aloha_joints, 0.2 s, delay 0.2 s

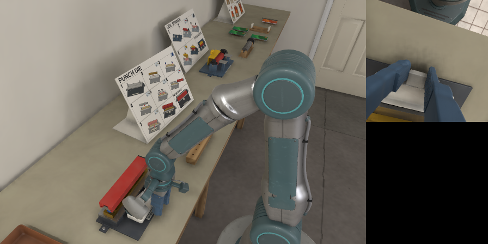R joints -2 6 139 -1 32 3, 376 9 30, 5 0 -100, 1 100 0, 31. Torso joints 36. Base. Camera 117 530 820, 28 -75 -60, -92 -39 6
[-0.030, 0.108, 2.418, -0.011, 0.563, 0.051, 0.34, 0.036, 0.000, 0.000, 0.000]

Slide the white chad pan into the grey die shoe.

[-0.019, 0.126, 2.416, 0.003, 0.546, 0.017, 0.01, 0.036, 0.000, 0.000, 0.000]
